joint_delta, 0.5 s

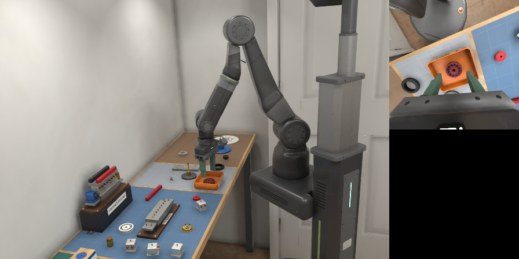R joints -62 33 117 0 30 39, 274 256 58, 0 0 -100, -40 92 0, 60. Torso joints 429. Camera -888 990 688, 82 -48 -31, -53 -85 -7

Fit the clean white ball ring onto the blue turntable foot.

R412489392499619547500
